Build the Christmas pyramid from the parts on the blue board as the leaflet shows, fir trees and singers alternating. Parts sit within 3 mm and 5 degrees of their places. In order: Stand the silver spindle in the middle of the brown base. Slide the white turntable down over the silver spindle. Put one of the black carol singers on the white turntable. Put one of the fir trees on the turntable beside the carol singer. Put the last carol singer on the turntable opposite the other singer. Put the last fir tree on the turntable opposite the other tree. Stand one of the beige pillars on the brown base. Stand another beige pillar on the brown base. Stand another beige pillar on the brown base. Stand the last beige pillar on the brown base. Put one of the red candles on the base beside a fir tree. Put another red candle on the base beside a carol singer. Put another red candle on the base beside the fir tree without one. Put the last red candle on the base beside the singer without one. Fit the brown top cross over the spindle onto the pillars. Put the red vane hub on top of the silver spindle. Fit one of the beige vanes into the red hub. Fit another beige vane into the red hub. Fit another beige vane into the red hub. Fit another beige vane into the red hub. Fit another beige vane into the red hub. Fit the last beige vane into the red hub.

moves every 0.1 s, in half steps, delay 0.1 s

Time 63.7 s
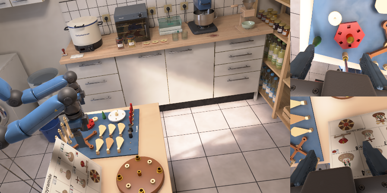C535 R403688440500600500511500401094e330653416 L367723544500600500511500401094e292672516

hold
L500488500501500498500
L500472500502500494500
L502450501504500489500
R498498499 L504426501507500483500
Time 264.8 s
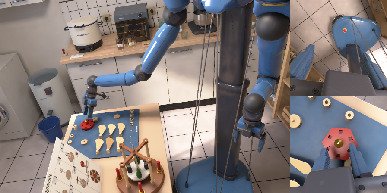C535 R373734538464589473437498578042e472669540 L582715431500600500424500565094e625673497

hold
R494514495502500501500
R487528490
R483536488502500501500
R483538488
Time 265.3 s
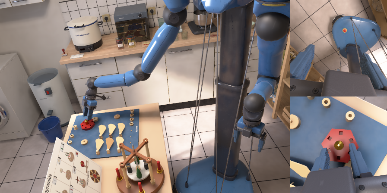C535 R371738537464589474437497578042e470668540 L582715431500600500424500565094e625673497

R485534489
R488524492
R495512498
hold
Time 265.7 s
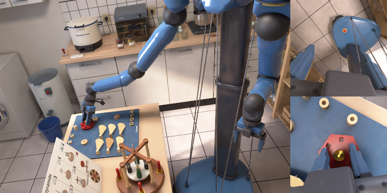C535 R368745534464590474437497578042e463663539 L582715431500600500424500565094e625673497

hold
R502500501500500500460
R500500500500500500460
R500500500500500500460
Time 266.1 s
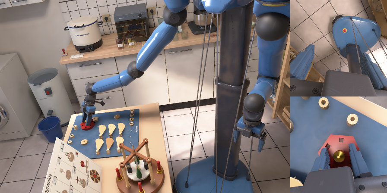C535 R368746534464590474437497578042e463662539 L582715431500600500424500565094e625673497

hold
hold
R500498500500500500469
hold
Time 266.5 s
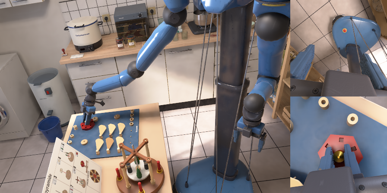C535 R368746534464590474437497578021e463662539 L582715431500600500424500565094e625673497

hold
hold
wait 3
R500484500
R502468496
